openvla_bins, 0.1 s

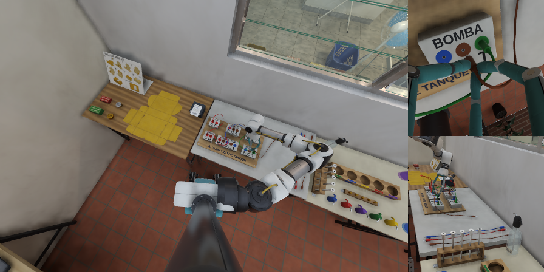R 385 106 1131, 14 70 71, 35 63 -69, 6, tips 0 -15 201, 6 3 200, -6 3 200. Base. Camera 1207, -1 -36 -93

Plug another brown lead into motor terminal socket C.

128 128 128 128 128 128 0 128 128 128 128 128 128 128 128 128 128 128 128
